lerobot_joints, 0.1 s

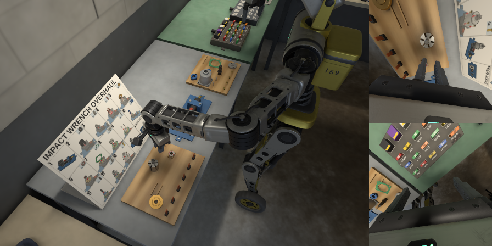R joints 104 93 -101 115 -89 93 -128, 329 -431 189, 0 0 -100, -50 -87 0, 110. L joints 86 74 -98 78 -88 78 -116, 434 498 104, 0 -1 -100, 86 -50 0, 20. Torso joints 481. Base. Camera 131 927 911, 25 -56 -79, -91 -41 0
{"right_j1.pos": 103.9, "right_j2.pos": 93.0, "right_j3.pos": -100.8, "right_j4.pos": 114.9, "right_j5.pos": -89.3, "right_j6.pos": 92.9, "right_j7.pos": -128.0, "right_grip.pos": 100, "left_j1.pos": 85.6, "left_j2.pos": 73.7, "left_j3.pos": -98.2, "left_j4.pos": 78.4, "left_j5.pos": -88.3, "left_j6.pos": 77.6, "left_j7.pos": -115.6, "left_grip.pos": 19, "t1.pos": 480.9, "forward.pos": 0.0, "left.pos": 0.0, "turn_left.pos": 0.0}

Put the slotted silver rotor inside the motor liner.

{"right_j1.pos": 103.9, "right_j2.pos": 93.0, "right_j3.pos": -100.8, "right_j4.pos": 114.9, "right_j5.pos": -89.3, "right_j6.pos": 92.9, "right_j7.pos": -128.0, "right_grip.pos": 100, "left_j1.pos": 84.7, "left_j2.pos": 72.7, "left_j3.pos": -97.3, "left_j4.pos": 70.2, "left_j5.pos": -87.2, "left_j6.pos": 77.7, "left_j7.pos": -122.9, "left_grip.pos": 19, "t1.pos": 480.9, "forward.pos": -0.2, "left.pos": 0.0, "turn_left.pos": 0.0}
